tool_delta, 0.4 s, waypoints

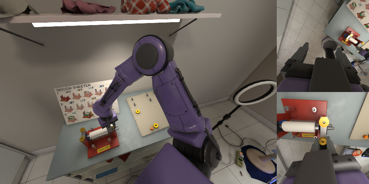R -171 560 284, 0 100 -1, 81 0 58, 26. L -559 242 83, 0 100 0, 74 0 67, 94. Base. Head -42 42. Camera 717, 0 67 74, 100 0 0

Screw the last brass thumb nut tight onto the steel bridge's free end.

R500500500499501614474 L500500500 B500500500 E500500
